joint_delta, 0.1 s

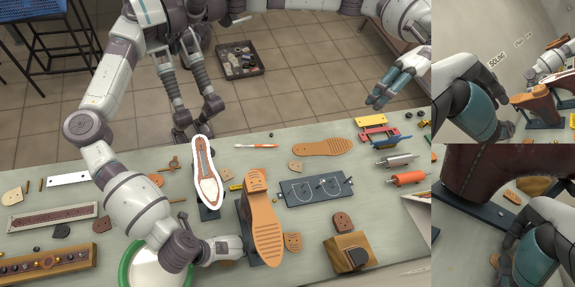R joints 117 44 -84 62 123 -58 -59, 936 -280 2, 7 13 -99, 42 89 15, 2, tips 24 42 132, 27 75 136, 8 54 93. L joints 136 52 -78 77 145 -65 -53, 828 205 384, 11 -53 -84, -20 82 -54, 31, tips 22 -32 153, 30 -83 155, 6 -83 155. Torso joints 282. Base. Camera 1012 -409 909, -43 27 -86, 48 88 3

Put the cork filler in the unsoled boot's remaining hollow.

R500500501501499499501501t500500500i500500500m500500500 L500500500500500500500501t500500500i500500500m500500500 B500500500
